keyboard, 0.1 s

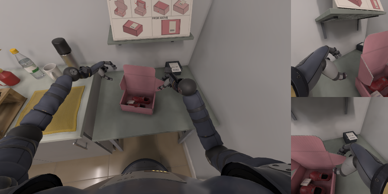R 95 483 447, -56 79 26, 42 -1 91, 49, tips 15 15 125, 24 79 125, 6 79 125, -10 40 66, -22 39 60. L -211 474 533, 64 75 16, -20 37 -91, 63, tips 15 -8 124, 24 -86 126, 6 -86 125, -10 -40 66, -22 -39 59. Base. Head -3 54. Camera 671, 0 81 59, 100 0 0

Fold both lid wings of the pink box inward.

R> x1 L> d1 r1 s1
